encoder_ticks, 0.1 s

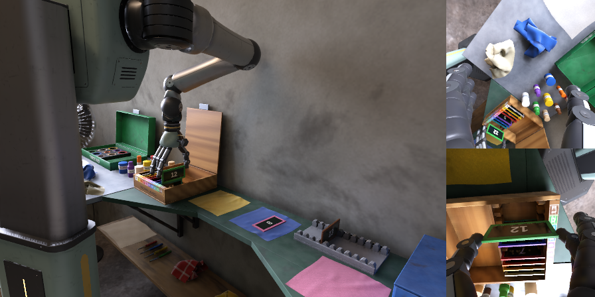R joints 85 20 -114 116 -69 -16 29, 375 -68 118, 1 0 -100, -90 44 -1, 103, tips 0 -63 145, 23 79 145, 0 58 147, -23 78 145. L joints 136 75 -134 133 -84 9 -22, 368 373 303, -1 0 -100, 97 25 -1, 126, tips 0 76 145, 23 -74 147, 0 -74 147, -23 -74 147. Torso joints 881. Base. Camera -543 -585 454, 92 32 -24, 33 -94 2
3012,2280,756,3365,1265,1867,2382,103,0,-63,145,23,79,145,0,58,147,-23,78,145,3601,2906,519,3556,1093,2147,1797,126,0,76,145,23,-74,147,0,-74,147,-23,-74,147,881,0,0,2048

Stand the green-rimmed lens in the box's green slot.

3010,2278,756,3362,1266,1866,2381,88,0,-54,147,23,79,145,0,43,148,-23,78,145,3601,2906,519,3556,1093,2147,1797,126,0,76,145,23,-74,147,0,-74,147,-23,-74,147,881,0,0,2048
